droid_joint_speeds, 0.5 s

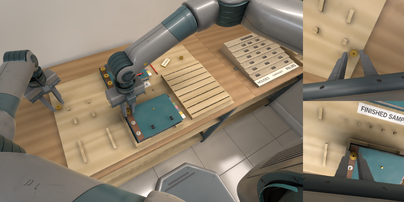R joints 91 -14 -115 79 -84 65 -94, 511 205 83, 0 0 -100, 8 -100 0, 23. L joints 69 46 -79 62 79 -78 46, 704 466 40, 0 0 -100, -50 87 0, 38. Torso joints 791. Base. Camera 190 310 695, 45 -30 -84, -47 -88 6

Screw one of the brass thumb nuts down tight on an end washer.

[-0.02, 0.01, 0.03, 0.00, -0.04, 0.02, -0.77, 0.71, 0.00, 0.00, 0.00, 0.00, 0.00, 0.00, 0.00, 0.70, 0.000, 0.000, 0.000, 0.000]
